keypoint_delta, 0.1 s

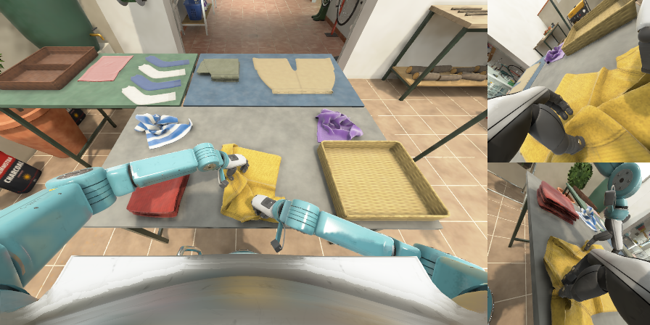R 60 596 177, 0 100 0, -68 0 73, 0, tips 14 39 125, 22 50 125, 5 51 126. L -25 591 340, 0 100 0, -76 0 -65, 46, tips 15 -17 124, 21 -77 125, 4 -77 126. Base. Head 0 56. Camera 1433, 0 83 56, 100 0 0

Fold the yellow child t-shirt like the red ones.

R500500500503500497497500503t506542477i496474485m500486492 L493482498504501503497501498t500500500i500500500m500500500 E500499
